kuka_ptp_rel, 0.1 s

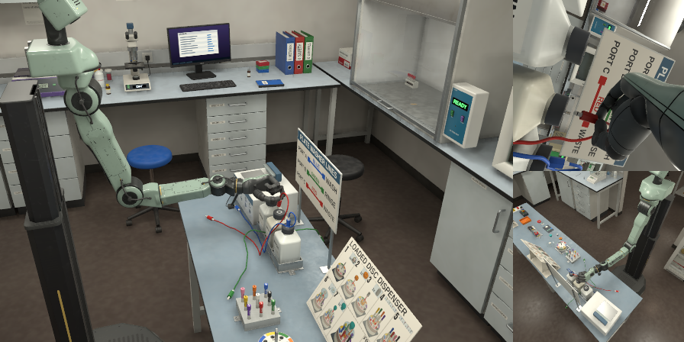R joints 5 10 85 -67 -16 -6, 760 -158 240, 55 -81 -20, 83 51 22, 0, tips 19 48 128, 25 66 131, 9 54 76, -14 52 68. Torso joints 825. Base. Camera 175 -1668 1208, 27 85 -46, 95 -30 1

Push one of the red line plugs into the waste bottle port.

SET_thumb({thumb_x 0.3, thumb_y -1.1, thumb_z 0.5})
SET_middle({middle_x 0.0, middle_y -0.5, middle_z 1.6})
SET_ring({ring_x 0.1, ring_y -1.0, ring_z 1.7})
